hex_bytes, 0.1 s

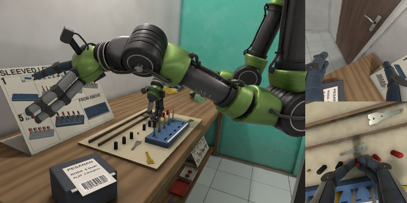R 21 327 904, 0 100 0, 59 0 81, 4, tips 0 -10 146, 12 11 147, -12 10 147. L -229 104 422, -84 50 -19, -39 -32 86, 126, tips 0 75 145, 12 -74 147, -12 -74 147. Base. Camera 364, 1 27 96, 100 -4 0

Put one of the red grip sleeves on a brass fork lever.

8008027F8800800800FFF800800800800800800800800800800800800800800800000800800800800800800800800800800800800
